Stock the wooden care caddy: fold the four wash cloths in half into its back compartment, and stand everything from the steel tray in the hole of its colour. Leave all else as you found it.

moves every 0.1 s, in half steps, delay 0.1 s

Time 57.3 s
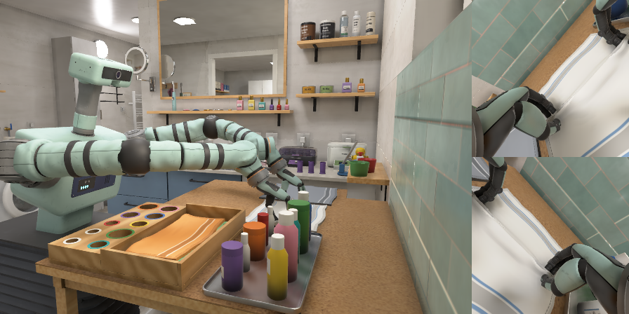C508 R529577466501600500592499462005t514536600i517552603m504554603e440528441 L546577507501600500407501538005t514465600i517448603m504446603e475516571

Rt500503500i500495500m500499501 Lt500497500i500504500m500502501
Rt500500501i500496500m500500501 Lt500500501i500503500
Rt500499501m500499501 Lt500501501
Rt500499501i500497500 Lt499502501i500502500m500501500
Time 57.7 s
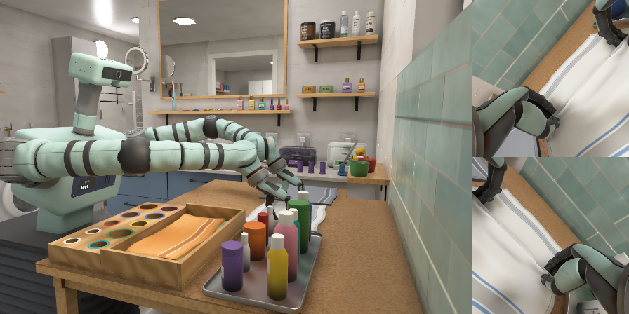C508 R529576466501600500592499462006t514534602i518552605m504553604e440527440 L546576507501600500407501538007t514467602i517448604m503447604e475516571

Rt500502499i500495499m500498500 Lt500498500i500504499m500502500
Rt500503499 Lt500496499i500505499m500503500
Rt501510496i500490497m500496499 Lt501489496i500510497m500505499
Rt502517493i499485495m500493498 Lt502482492i500514495m500508497
Rt503523488i499482492m500491496 Lt503477488i499518492m500510496
Rt503524487i499481491m500491496 Lt503476487i499519492
Rt503524486i499480491 Lt503476486i500520491m501509496
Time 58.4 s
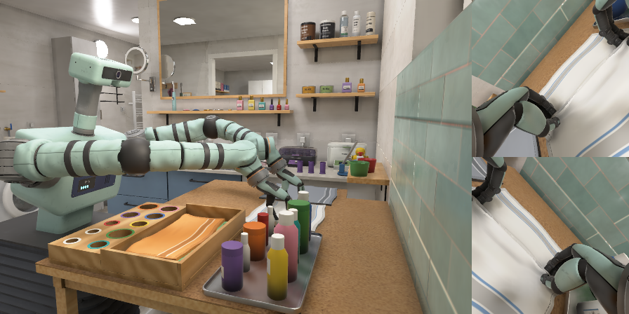C508 R529576466501600500592499462002t514536602i517551604m503550603e440527441 L546576507501600500408501538002t512465602i515449604m503450604e475516571

Rm501492497 Lt505475486
Rt503524486i498480491m501491497 Lm501509496
Lt505475486
Rt502525486
Rm500491496 Li503521491
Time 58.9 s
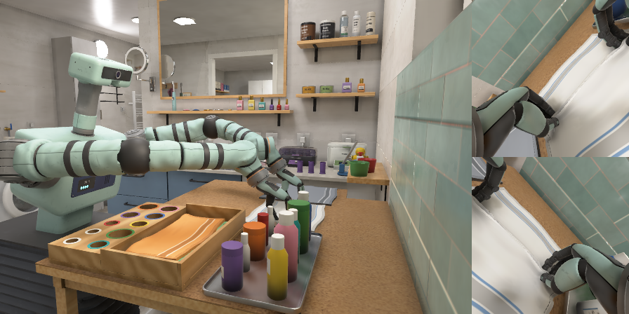C508 R529576466501600500592499462000t515536602i522549604m504549604e440527440 L546576507501600500408501538002t512464602i514449604m503451604e475516571

Ri495481491
R496498502 L498498502
R496492500t503525486i496480491 L498490500m501510496
R496482498t504525486i498479490 L498480500
R494472498 L498470500m500510496
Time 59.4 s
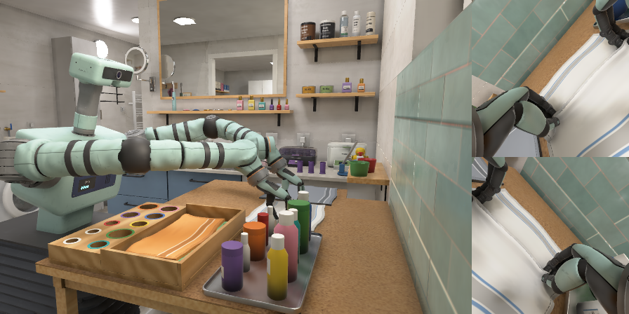C508 R529575466501600500592499462000t513536602i518550605m503548604e440526441 L546575507501600500407501538002t513465602i516449605m504451604e475515571

R494466500t504526485m501491496 L496466500t504474485
R494466500i497479490 L494466500i501521490
R494466500500500502500 L496466500t504473485
R494466500 L496466500502500502500
